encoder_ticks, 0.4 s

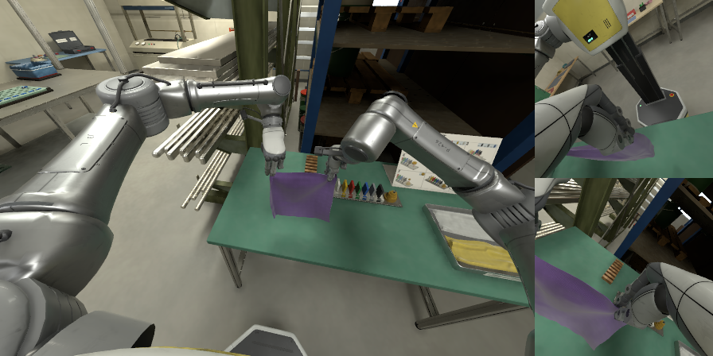R joints 61 45 -39 115 -133 101 -118, 589 -113 326, 0 0 -100, 100 -2 0, 0, tips 17 44 135, 27 53 135, 4 52 136, -11 46 60. L joints 89 41 -77 85 132 -94 -99, 583 86 317, 0 0 -100, 95 33 0, 0, tips 17 -41 134, 24 -49 134, 8 -51 135, -11 -47 60. Torso joints 826. Base. Head 10 44. Camera 138 15 728, 70 13 -70, 18 -98 0
2738,2565,1603,3351,535,3199,711,0,17,44,135,27,53,135,4,52,136,-11,46,60,3062,2515,1174,3016,3555,981,923,0,17,-41,134,24,-49,134,8,-51,135,-11,-47,60,826,0,0,2048,2163,2549

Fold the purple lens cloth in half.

2737,2566,1603,3350,535,3198,710,0,19,65,127,23,42,131,6,41,130,-11,45,61,3062,2514,1174,3014,3555,981,923,0,19,-60,127,22,-41,130,6,-42,130,-11,-46,60,826,15,-108,2045,2162,2551
